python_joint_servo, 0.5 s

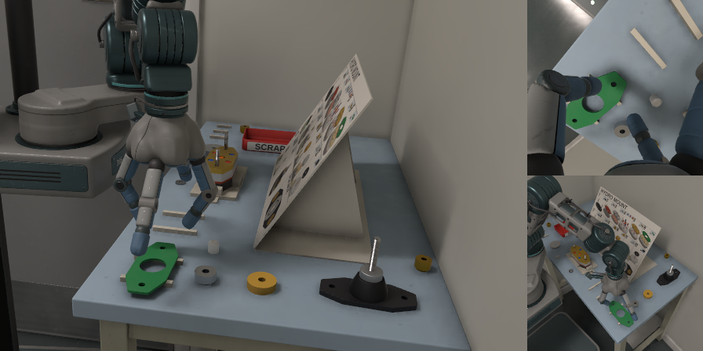R joints -44 117 27 100 0 54 -65, 298 -267 70, 0 1 -100, 99 -14 0, 50, tips 0 -35 158, 124 0 138, 0 34 157, -124 0 138. Torso joints 596. Base. Camera 395 -987 430, 6 93 -37, 100 -3 7
arm.servo_j([-0.766, 2.039, 0.472, 1.744, -0.004, 0.935, -1.132])
arm.gripper.move(0.050)
arm.move_thumb(0.000, -0.035, 0.158)
arm.move_index(0.124, 0.000, 0.138)
arm.move_middle(0.000, 0.034, 0.157)
arm.move_ring(-0.124, 0.000, 0.138)
torso.move(0.596)
base.move(0.000, 0.000, 0.000)

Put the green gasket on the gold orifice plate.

arm.servo_j([-0.643, 1.992, 0.567, 1.629, -0.001, 0.947, -1.209])
arm.move_middle(0.000, 0.035, 0.157)
